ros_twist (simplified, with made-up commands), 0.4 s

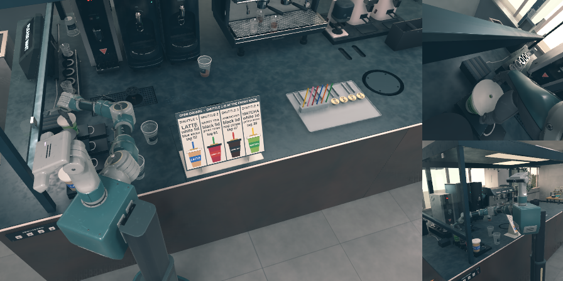R 655 -514 153, 3 0 -100, 86 -51 2, 84, tips 15 -3 124, 24 97 125, 5 96 125, -10 43 56, -22 41 51. Base. Camera -475 382 1438, 22 -60 -77, -94 -34 0

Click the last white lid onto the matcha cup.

twist: {linear: {x: -0.002, y: 0.001, z: 0.038}, angular: {x: 0.00, y: 0.00, z: 0.00}}
gripper: {position: 0.070}
thumb: {thumb_x: 0.000, thumb_y: 0.000, thumb_z: 0.000}
index: {index_x: 0.000, index_y: 0.000, index_z: 0.000}
middle: {middle_x: 0.000, middle_y: 0.000, middle_z: 0.000}
ring: {ring_x: 0.000, ring_y: 0.000, ring_z: 0.000}
little: {little_x: 0.000, little_y: 0.000, little_z: 0.000}
cmd_vel: {linear: {x: 0.000, y: 0.000}, angular: {z: 0.002}}
